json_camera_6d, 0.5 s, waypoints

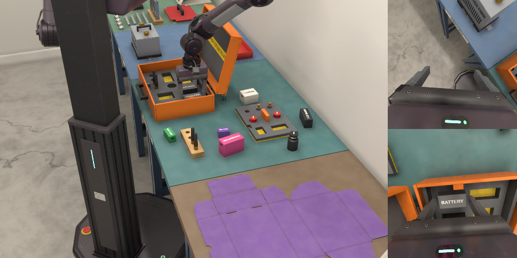R -5 -134 1883, 2 82 57, -96 17 -21, 79. L -448 -390 2090, 17 60 78, 91 21 -36, 110. Base. Camera 1817, -3 -82 -57
{"right": {"position": [-0.005, -0.134, 1.883], "rotation": [0.269, 0.540, -0.797, -0.963, 0.172, -0.208], "gripper": 0.079}, "left": {"position": [-0.448, -0.390, 2.090], "rotation": [0.385, -0.772, 0.506, 0.907, 0.214, -0.363], "gripper": 0.110}, "base": [0.000, 0.000, 0.000]}

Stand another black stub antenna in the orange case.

{"right": {"position": [-0.005, -0.130, 1.800], "rotation": [0.267, 0.542, -0.797, -0.963, 0.171, -0.206], "gripper": 0.039}, "left": {"position": [-0.448, -0.390, 2.091], "rotation": [0.384, -0.771, 0.508, 0.907, 0.212, -0.364], "gripper": 0.110}, "base": [0.000, 0.000, 0.000]}
